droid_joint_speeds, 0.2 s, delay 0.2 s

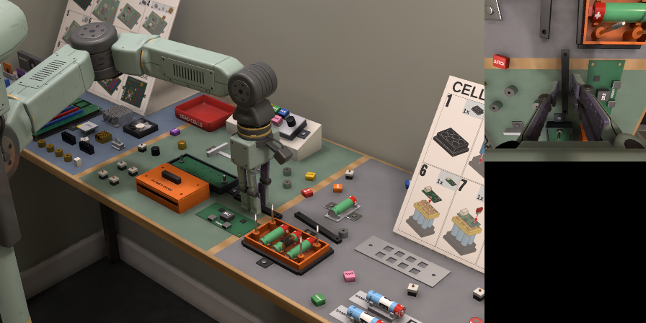R joints -4 98 89 105 83 89 8, 550 -368 19, 0 0 -100, -95 33 0, 23. Torso joints 563. Base. Camera -648 -953 856, 78 40 -49, 43 -90 -5

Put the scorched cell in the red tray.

[0.00, 0.08, -0.09, -0.02, -0.10, 0.07, 0.01, 0.80, 0.000, 0.000, 0.000, 0.00]
